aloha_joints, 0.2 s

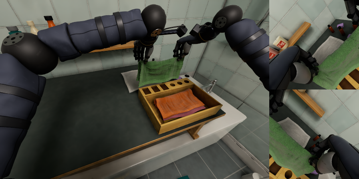R joints 92 45 -60 85 78 -78 11, 643 -230 243, 14 4 -99, 89 43 14, 0, tips 18 44 122, 24 60 126, 4 59 125, -13 53 122, -28 55 109. L joints 112 6 -87 80 67 -90 74, 600 -51 245, 14 5 -99, -99 -5 -14, 0, tips 17 -47 121, 21 -61 126, 3 -59 125, -13 -54 122, -28 -57 109. Torso joints 540. Base. Head 0 40. Camera 135 -1 461, 76 0 -64, 0 -100 0
[1.962, 0.110, -1.516, 1.388, 1.165, -1.571, 1.288, 0.00, 0.017, -0.047, 0.121, 0.021, -0.061, 0.126, 0.003, -0.059, 0.125, -0.013, -0.054, 0.122, -0.028, -0.057, 0.109, 1.614, 0.793, -1.054, 1.481, 1.358, -1.356, 0.196, 0.00, 0.018, 0.044, 0.122, 0.024, 0.060, 0.126, 0.004, 0.059, 0.125, -0.013, 0.053, 0.122, -0.028, 0.055, 0.109, 0.540, 0.000, 0.000, 0.000, -0.001, 0.701]

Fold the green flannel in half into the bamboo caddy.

[1.963, 0.036, -1.520, 1.318, 1.151, -1.584, 1.312, 0.00, 0.019, -0.067, 0.110, 0.020, -0.043, 0.118, 0.005, -0.052, 0.121, -0.013, -0.054, 0.122, -0.028, -0.057, 0.109, 1.600, 0.815, -1.035, 1.442, 1.389, -1.342, 0.107, 0.00, 0.019, 0.067, 0.110, 0.020, 0.041, 0.119, 0.005, 0.051, 0.122, -0.013, 0.054, 0.122, -0.028, 0.055, 0.109, 0.540, 0.000, 0.000, 0.000, 0.001, 0.703]
